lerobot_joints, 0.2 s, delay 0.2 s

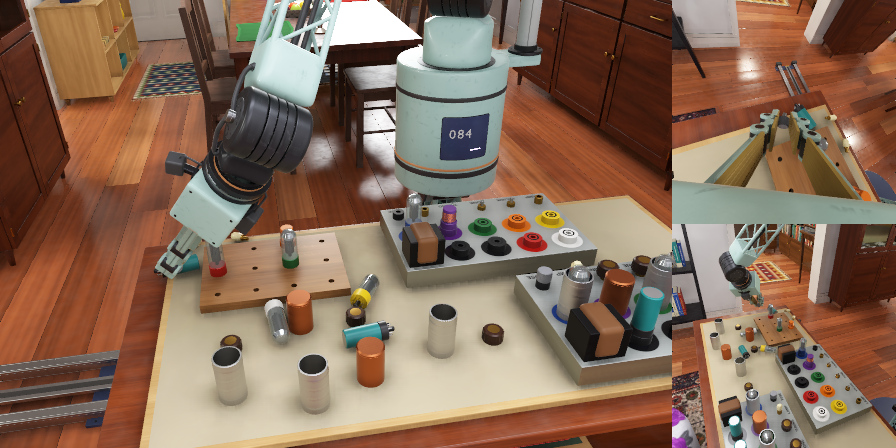R joints 34 58 81 -49 58 -65, 656 -676 101, -42 -49 -76, -87 47 17, 20. Torso joints 154. Base. Camera 1454 -517 617, -85 11 -52, 15 99 -3
{"j1.pos": 33.6, "j2.pos": 58.4, "j3.pos": 80.6, "j4.pos": -49.1, "j5.pos": 58.1, "j6.pos": -65.3, "grip.pos": 12, "t1.pos": 153.8, "forward.pos": 0.0, "left.pos": 0.0, "turn_left.pos": 0.0}

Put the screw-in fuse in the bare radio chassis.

{"j1.pos": 34.4, "j2.pos": 55.8, "j3.pos": 76.5, "j4.pos": -31.6, "j5.pos": 69.6, "j6.pos": -86.6, "grip.pos": 7, "t1.pos": 153.7, "forward.pos": 0.0, "left.pos": 0.0, "turn_left.pos": 0.0}
